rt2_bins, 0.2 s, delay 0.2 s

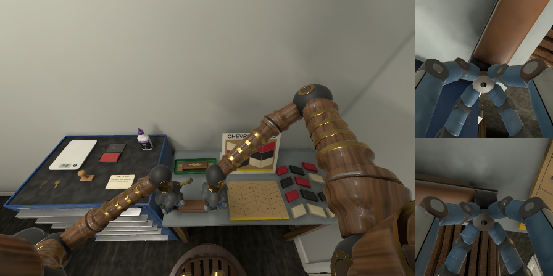R 393 -52 94, -1 0 -100, -62 -78 0, 22, tips 0 -21 178, 21 0 177, 0 21 177, -21 0 177. L 402 158 94, 0 0 -100, -37 -93 0, 23, tips 0 21 178, 21 0 177, -1 -22 178, -21 0 178. Base. Camera 116 -3 886, 68 -4 -73, -6 -100 0

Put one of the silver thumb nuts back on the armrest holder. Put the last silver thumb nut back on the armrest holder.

0 128 128 128 128 128 128 246 128 128 128 128 128 128 128 128 128 128 128 128 128 128 128 128 128 128 244 128 128 128 128 128 128 128 128 128 128 128 128 128 128 128
